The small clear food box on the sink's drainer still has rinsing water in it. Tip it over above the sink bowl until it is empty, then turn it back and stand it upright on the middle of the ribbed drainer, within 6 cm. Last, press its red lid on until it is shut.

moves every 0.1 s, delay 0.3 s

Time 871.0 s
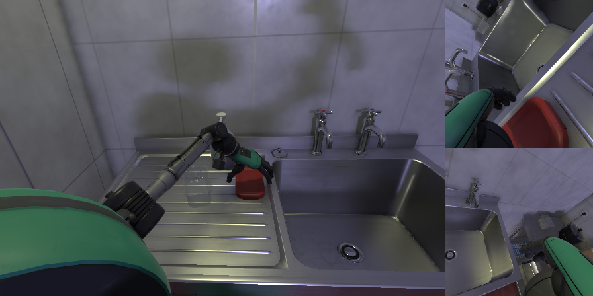C528 R601516327499600500576501565096t515488623i521606624m504606625r487607622l472604602e579503233 L519620414502597524400500508096t515520618i521387620m504386621r487385617l472388597e455576334

hold
hold
hold
Lt500495503i500505503m500505503r500505503l500505503
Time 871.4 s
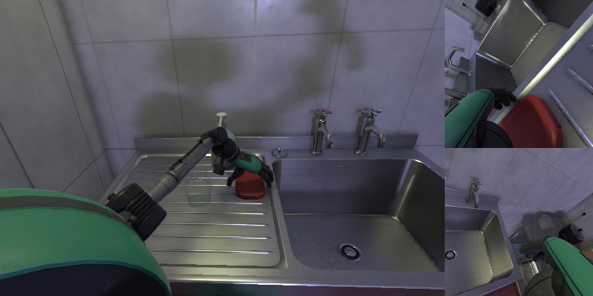C528 R601516327499600500576501565096t515488623i521606624m504606625r487607622l472604602e579503233 L519623414502597524400500508096t515520618i521387620m504386621r487385617l472388597e456576334

Lt500489506i500510506m500511505r500510505l500509506
Lt500489505i500511505m500512504r500511504l500510507
Lt500489503i500512503m500511502r500510502l501509506
Lt500491501i500509501m500506500r500507501
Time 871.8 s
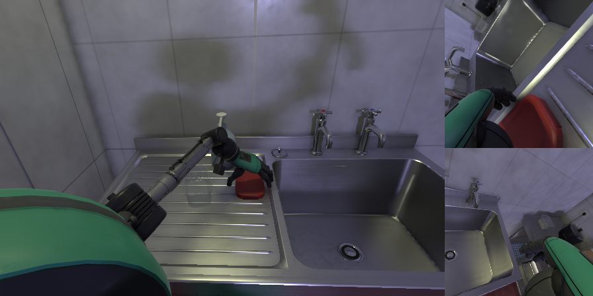C528 R601516327499600500576501565096t515488623i521606624m504606625r487607622l472604602e579503233 L519623414502597524400500508096t515519619i521387620m504387621r487386617l472389598e456576334

Lt500504499i500502501m499500500r500506500l500505502
Lt501492502i500505502m500502500r500505500l500502501
Lt501477504i499512503m500505501
Lt501466503i499518502m500509500
